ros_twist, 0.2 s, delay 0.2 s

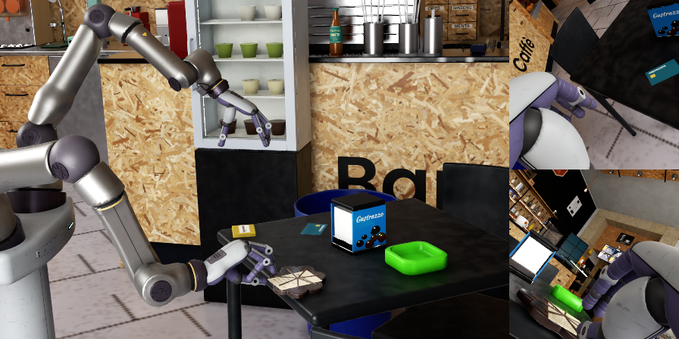R 684 -280 783, 71 39 -58, 51 28 81, 14, tips 17 36 137, 24 67 138, 5 67 138, -11 31 88. L 582 304 942, 0 0 -100, -100 0 0, 106, tips 17 12 136, 28 -115 137, 5 -116 138, -18 -116 134. Camera 844 -1877 1434, -10 96 -25, 99 10 -4

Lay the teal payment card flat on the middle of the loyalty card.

right_twist: {linear: {x: -0.021, y: -0.014, z: 0.055}, angular: {x: 0.00, y: 0.00, z: 0.00}}
right_gripper: {position: 0.014}
right_thumb: {thumb_x: 0.000, thumb_y: 0.000, thumb_z: 0.000}
right_index: {index_x: 0.000, index_y: 0.000, index_z: 0.000}
right_middle: {middle_x: 0.000, middle_y: 0.000, middle_z: 0.000}
right_ring: {ring_x: 0.000, ring_y: 0.000, ring_z: 0.000}
left_twist: {linear: {x: 0.000, y: 0.000, z: 0.000}, angular: {x: 0.00, y: 0.00, z: 0.00}}
left_gripper: {position: 0.106}
left_thumb: {thumb_x: 0.000, thumb_y: 0.000, thumb_z: 0.000}
left_index: {index_x: 0.000, index_y: 0.000, index_z: 0.000}
left_middle: {middle_x: 0.000, middle_y: 0.000, middle_z: 0.000}
left_ring: {ring_x: 0.000, ring_y: 0.000, ring_z: 0.000}
